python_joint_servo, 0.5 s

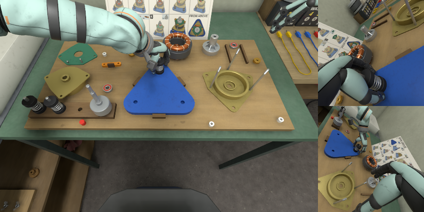R joints 137 101 -112 107 148 -69 -12, 497 -304 1026, 0 0 -100, 58 81 0, 81, tips 13 -10 103, 18 89 104, 3 90 105. L joints 114 46 -102 98 83 -42 62, 574 -2 854, 0 -2 -100, -76 65 -1, 42, tips 12 -12 104, 21 -66 105, 6 -67 105. Torso joints 148. Base. Head 0 46. Camera 202 -1 1240, 49 0 -87, 0 -100 0
right.servo_j([2.392, 1.767, -1.949, 1.870, 2.580, -1.202, -0.201])
right.gripper.move(0.081)
right.move_thumb(0.013, -0.010, 0.103)
right.move_index(0.018, 0.089, 0.104)
right.move_middle(0.003, 0.090, 0.105)
left.servo_j([1.987, 0.802, -1.774, 1.718, 1.445, -0.737, 1.087])
left.gripper.move(0.042)
left.move_thumb(0.012, -0.012, 0.104)
left.move_index(0.021, -0.066, 0.105)
left.move_middle(0.006, -0.067, 0.105)
torso.move(0.148)
base.move(0.000, 0.000, 0.000)
head.move(0.000, 0.799)

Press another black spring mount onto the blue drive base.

right.servo_j([2.391, 1.768, -1.949, 1.871, 2.579, -1.201, -0.202])
left.servo_j([2.012, 0.811, -1.775, 1.722, 1.484, -0.743, 1.070])
left.gripper.move(0.045)
left.move_thumb(0.012, -0.010, 0.105)
left.move_index(0.021, -0.068, 0.105)
left.move_middle(0.006, -0.068, 0.105)
